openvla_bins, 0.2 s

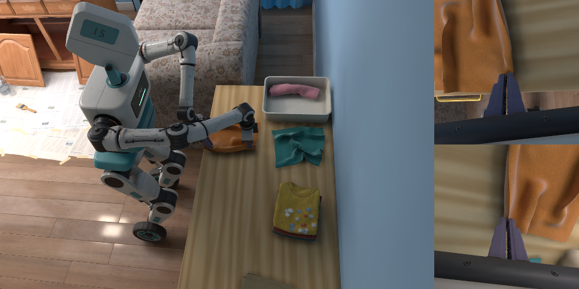R 153 2 1798, 14 53 84, 6 -85 53, 4. L -35 2 1822, 38 51 77, -6 84 -53, 4. Base. Camera 1493, -11 -60 -79

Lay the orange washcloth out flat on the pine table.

125 114 108 146 133 132 3 125 109 113 145 132 132 5 128 128 128
